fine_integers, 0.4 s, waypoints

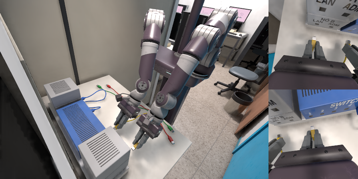R 536 101 862, 58 0 -82, 0 -100 0, 13. L 528 228 861, 54 1 -84, 0 -100 0, 13. Base. Camera 773 397 1377, -57 -54 -61, -74 66 11
53646,10089,86223,-29892,-41,-9530,1342,52820,22814,86139,-30117,-32,-8750,1344,0,0,0

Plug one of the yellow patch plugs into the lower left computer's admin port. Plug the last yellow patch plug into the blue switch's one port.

55835,10149,86248,-29894,-39,-9529,25,52822,22816,86134,-30119,-33,-8748,41,12,2,-1
